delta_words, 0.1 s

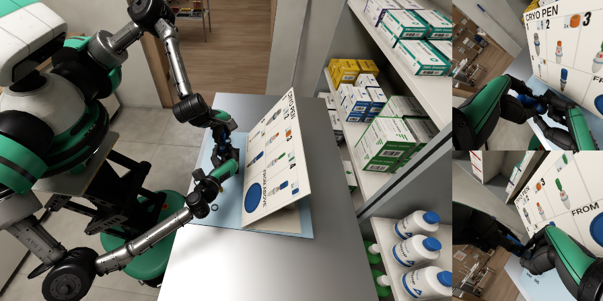R -32 540 469, -19 7 98, 98 -1 19, 9, tips 15 30 124, 16 63 126, 7 45 63, -10 42 56, -22 41 51. L -32 505 475, 0 100 0, -49 0 -87, 20, tips 17 -29 124, 24 -63 125, 6 -65 125, -10 -41 57, -21 -40 52. Base. Camera 704, -3 77 64, 100 3 0

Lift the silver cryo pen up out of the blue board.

R right 1 near 1 tipaway 0 close 9t503530488i505468486m500500501r500500500l500500500 L down 3 away 1 cw 29 close 15t500469487i498513495m499516493r500499499l500500500 B500500500
